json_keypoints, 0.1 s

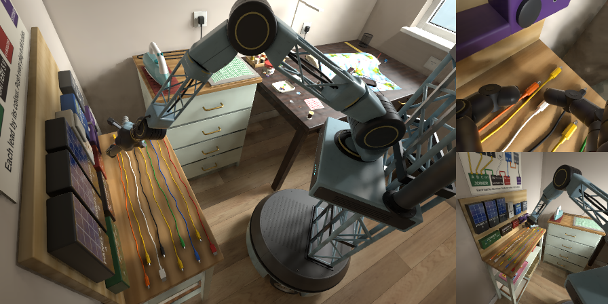R 963 245 783, 76 -2 -65, 9 -99 13, 30, tips 0 -28 158, 30 118 163, 0 26 160, -30 125 157. Base. Camera 335 702 1519, 18 -64 -75, -92 -37 10
{"arm": {"points": [871.1, 246.9, 860.2, 960.4, 269.7, 779.3, 964.9, 220.0, 785.8], "thumb": [0.0, -28.0, 158.0], "index": [30.3, 118.3, 162.5], "middle": [0.0, 25.6, 159.8], "ring": [-30.3, 124.6, 157.0]}, "base": [0.0, 0.0, 0.000]}

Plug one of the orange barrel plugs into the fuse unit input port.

{"arm": {"points": [873.7, 247.5, 857.9, 963.0, 270.1, 777.1, 967.4, 220.9, 783.5], "thumb": [0.0, -27.6, 158.9], "index": [30.3, 124.6, 157.3], "middle": [0.0, 25.7, 159.7], "ring": [-30.3, 124.2, 156.9]}}
